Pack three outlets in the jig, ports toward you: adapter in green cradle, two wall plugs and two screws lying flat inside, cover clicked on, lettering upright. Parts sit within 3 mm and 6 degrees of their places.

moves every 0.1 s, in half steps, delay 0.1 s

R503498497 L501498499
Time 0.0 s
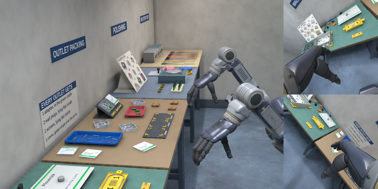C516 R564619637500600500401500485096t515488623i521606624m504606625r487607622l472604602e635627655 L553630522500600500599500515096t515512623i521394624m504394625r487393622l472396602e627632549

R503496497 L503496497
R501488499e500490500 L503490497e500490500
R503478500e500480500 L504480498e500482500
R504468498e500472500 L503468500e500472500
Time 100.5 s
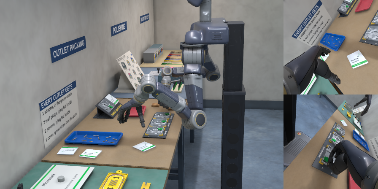C516 R531673776500600499479499402000t518539606i519551607m506543569r490541561l479540555e607627816 L484644647500600500576500435096t515512623i521394624m504394625r487393622l472396602e555642645

hold
Lm500501500
Li498500500m500515500r500508501l500501501
Li496500500m500547485r500538496l502520507
Li495500500m501554465r502563471l505552498
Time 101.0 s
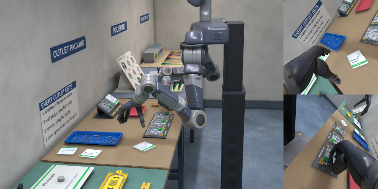C516 R531673776500600499479499402000t518539606i520551607m506543569r490541561l479540555e607627816 L484644647500600500576500435096t515512623i521394624m504398625r488395622l472396602e555642645

Lm502540454r502552450l507562471
Li498500500m502517465r502525452l505540452
Lr501504474l502512464
Ll500499483
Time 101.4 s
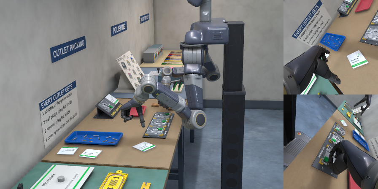C516 R531673776500600499479500402000t518539606i520551607m506543569r490541561l479540555e607627816 L484644647500600500576500435072t515512623i516396624m506455580r490460575l479462577e555642645

Lm500500499l500499496
R501486506500502500500 L494508511500488500500t500492501i500508501r500500499l500500497
R501460514500508500500 L483522530500468500500t500488502i500511502
R495452540500522500500e515488503 L471534550500446500500t500487501i500512501
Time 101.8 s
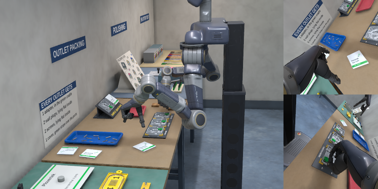C516 R530671777500600500477500403000t518539606i520551607m506543569r490541561l479540555e608626816 L482645649500600500580500440064t515507624i515400625m506457575r490460567l478461560e556644650

R488460578500542500500 L460544567500430500500t500489497i500513492
R485470601500554500500 L456550576498422500500t500490491i500511489
R486476605500554500500 L457550573498420500500t500488483i500511483
R486476598500552500500 L458546569498424502500t501491485i501510489
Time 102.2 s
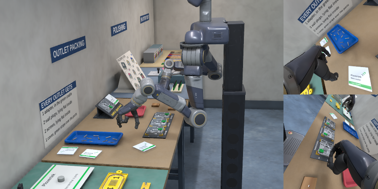C516 R528662795500600499447499415000t518539606i520551607m506543569r490541561l479540555e613624814 L473655663501600501599499489039t516491619i515417616m506457575r490460566l478461560e561647669

R486476588502550500500t500502499i499498499 L460546565498430502500t501489490i502510494
R485478582502546500500 L461544561500434500500t501489497i501510499
R485478582502544502500i500498499 L462542556500436500500t501488499i501512500
R485478582502546502500 L462542556500434502500t501491500i501505500
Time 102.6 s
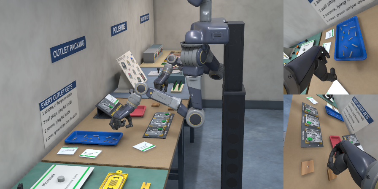C516 R524657815500600499420500440000t517539606i519551607m506543569r490541561l479540555e614624814 L465665678501600500592499540019t517477607i517431608m506457575r490460566l478461560e552646659

R487480580500544500500 L464538554500438502500i501505500
R490484567500536500500 L470528546500448502500t500497500
R495488546502524500500 L480518534500462502500t500501499i501506498m500500499r500499499
R500492520502512502500 L493508516t500503500i500501500
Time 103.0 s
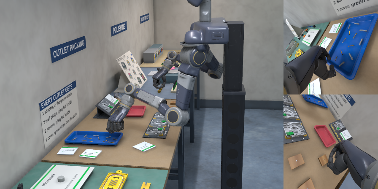C516 R521654829500600499407500464000t517539606i519551607m506543569r490541561l479540555e614623816 L458673688501600500570500572008t518470607i518437608m506457575r490460566l478461560e534642657

Lt500498499i500503499
Lt501485494i502513494m500500498r500500498l501499498
Lt500497500i500499500m500500501r500500501l501500500
Li499495502
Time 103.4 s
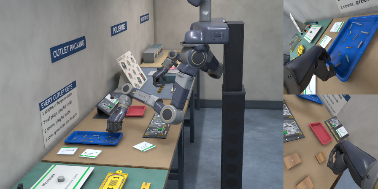C516 R521653832499600500405500469000t517539606i519551607m506543569r490541561l479540555e614623816 L456674690500600500564500577000t518463603i519446604m506457573r490459565l479461558e530641658

Ll500500501
R499500496
hold
hold
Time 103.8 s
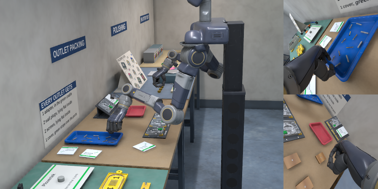C516 R521653832500600500405500469000t517539606i519551607m506543569r490541561l479540555e614623816 L456674690500600500564500577005t518468606i518438608m506457575r490459566l479461559e530641658

hold
L500514502500476500500t500502500i500498500
L501528506500454500500
L500538508500452500500
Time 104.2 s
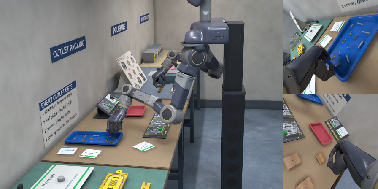C516 R521653832500600500405500469000t517539606i519551607m506543569r490541561l479540555e613623816 L456675690500600500558500581006t518468606i518438608m506457575r490459566l479461559e529640659

L501544504500460500500
L502536502500478502500
L502524498t500496500i500504500
L502512498t500495500i500505500
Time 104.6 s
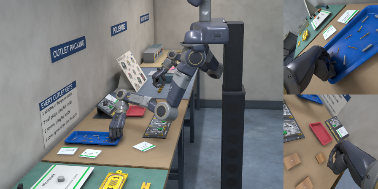C516 R521653832500600500405500469000t517539606i519551607m506543569r490541561l479540555e613623816 L456684691500600500533500594008t518470606i518436608m506457575r490459566l479461559e524639665

Li500505500
Li501505500
Lt500499500i501504500
Lt500499500i501504500
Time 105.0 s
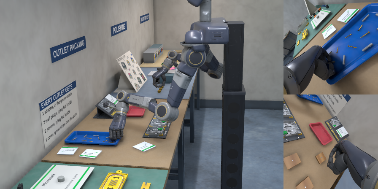C516 R521653832500600500405500469000t517539606i519551607m506543569r490541561l479540555e613623816 L456685691499600500533500594001t518465606i518442607m506457575r490459566l479461559e524639665

Lt500498500i500504501
Lt500497500i500504501
Lt500497500i500503500
Lt500500499i500501499m500500499r500500499
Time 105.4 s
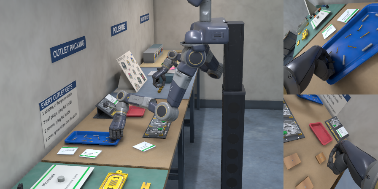C516 R521653832500600500405500469000t517539606i519551607m506543569r490541561l479540555e613623816 L456685691499600500533500594000t518463606i519446608m506457575r490459566l479461559e524639665

Lt500498498i500503498m500500497r500500497l500500498
Ll501500497
Lt501496499i501504499m500500497r500500497
Lt500497499m500500497r500500497l501499497
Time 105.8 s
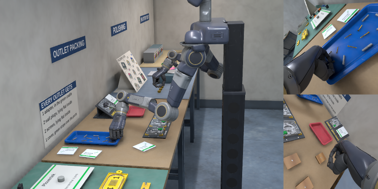C516 R521653832500600500405500469000t517539606i519551607m506543569r490541561l479540555e613623816 L456685691499600500533500594000t518463606i519447607m506456572r490460564l479461557e524639665

Lm500500497r500500497
Lm500500497r500500497l500500498
Lm500500497r500500497l500500498
L502500498
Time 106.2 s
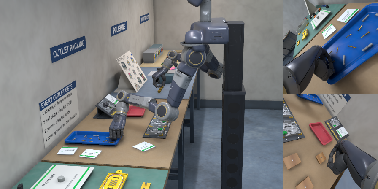C516 R521653832500600500405500469000t517539606i519551607m506543569r490541561l479540555e613623816 L456685691499600500533500594000t518463606i520447608m506456568r490460561l479460555e524639665

L502492498m500500497r500499498l500499499
L502482498
L500470498
L500464498t500496498i500504497m500499499r499499499l500499499
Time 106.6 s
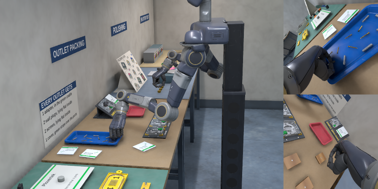C516 R521653832500600500405500469000t517539606i519551607m506543569r490541561l479540555e613623816 L456683691500600500533500594000t517463606i520447608m506456565r490459558l479460553e524639665

L502474498
hold
hold
hold
